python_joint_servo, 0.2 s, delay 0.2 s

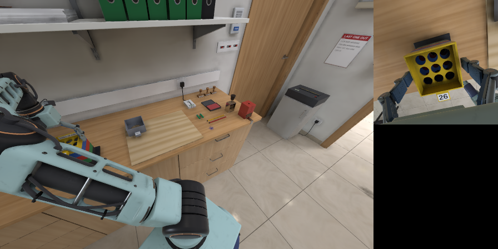R joints -39 50 -55 64 39 84 16, 623 126 152, 0 0 -100, -42 -91 0, 125. Torso joints 334. Base. Camera -28 70 597, 46 -58 -67, -78 -62 0
arm.servo_j([-0.679, 0.879, -0.967, 1.110, 0.688, 1.461, 0.277])
arm.gripper.move(0.125)
torso.move(0.334)
base.move(0.000, 0.000, 0.000)

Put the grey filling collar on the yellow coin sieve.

arm.servo_j([-0.616, 0.830, -0.969, 1.090, 0.652, 1.511, 0.228])
